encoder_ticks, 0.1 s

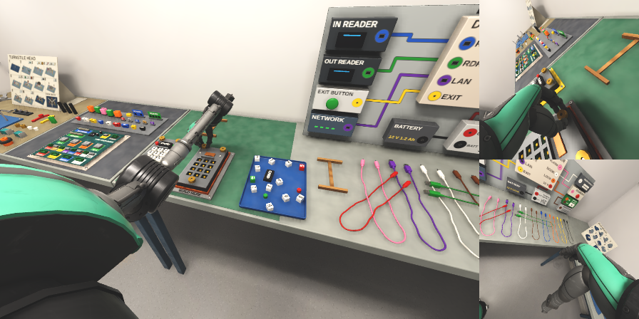R joints 118 106 -67 134 -89 103 -137, 289 -399 362, -1 1 -100, 94 -34 -1, 96, tips 15 -12 123, 21 106 124, 4 106 125, -13 107 122, -28 104 102. L joints 50 32 -15 57 -5 -100 86, 555 524 52, 2 0 -100, 15 -99 0, 16, tips 15 -31 124, 24 -62 126, 6 -62 125, -10 -40 64, -21 -39 58. Torso joints 321. Base. Camera 96 46 505, 64 43 -64, 54 -84 -3
3390,3257,1284,3570,1036,3219,491,96,15,-12,123,21,106,124,4,106,125,-13,107,122,-28,104,102,2614,2407,1883,2694,1994,915,3026,16,15,-31,124,24,-62,126,6,-62,125,-10,-40,64,-21,-39,58,321,0,0,2048

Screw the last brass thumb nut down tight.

3389,3255,1284,3569,1036,3220,491,96,15,-12,123,21,106,124,4,106,125,-13,107,122,-28,104,102,2491,2490,1899,2864,2113,1028,2812,0,15,-46,120,23,-53,123,7,-56,123,-10,-40,61,-20,-40,56,321,0,0,2048
